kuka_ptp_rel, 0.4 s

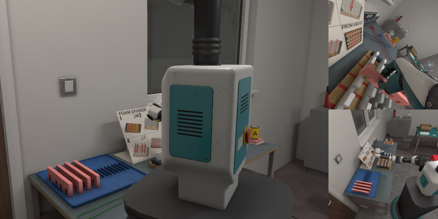R joints 26 47 66 -1 -105 79, 347 -684 153, -19 -1 -98, -31 -95 6, 9, tips 15 35 124, 20 59 126, 4 59 125, -10 40 67, -21 39 59. Torso joints 408. Base. Camera -204 588 568, 45 -87 -19, -89 -46 1

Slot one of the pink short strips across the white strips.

PTP_REL {A1 -0.07, A2 0.12, A3 -0.39, A4 0.20, A5 0.43, A6 0.18}
GRIP(0.0)
